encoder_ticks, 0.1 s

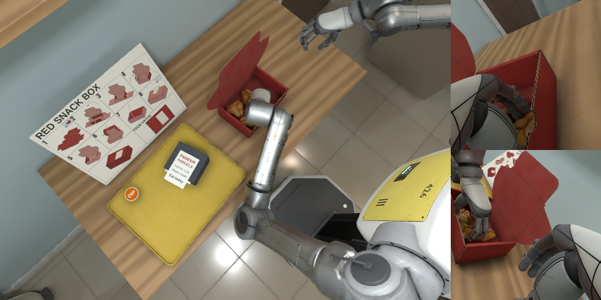R joints 25 73 -30 128 69 -50 9, 566 -284 171, 10 10 -99, 70 70 14, 38, tips 14 24 134, 25 77 135, 6 78 135, -12 79 131. L joints 31 15 -44 107 32 -77 7, 562 -42 21, -3 -2 -100, -58 82 0, 65, tips 12 -10 134, 26 -90 135, 7 -91 135, -11 -47 60. Torso joints 777. Base. Camera 375 346 939, 18 -18 -97, -71 -71 0
2332,2884,1711,3507,2835,1483,2154,38,14,24,134,25,77,135,6,78,135,-12,79,131,2395,2217,1550,3264,2417,1175,2132,65,12,-10,134,26,-90,135,7,-91,135,-11,-47,60,777,0,0,2048

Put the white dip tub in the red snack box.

2332,2884,1711,3507,2835,1483,2154,38,14,24,134,25,78,135,6,78,135,-12,79,131,2432,2224,1576,3317,2447,1107,2162,65,12,-10,134,26,-90,135,7,-90,135,-11,-47,61,777,0,0,2048
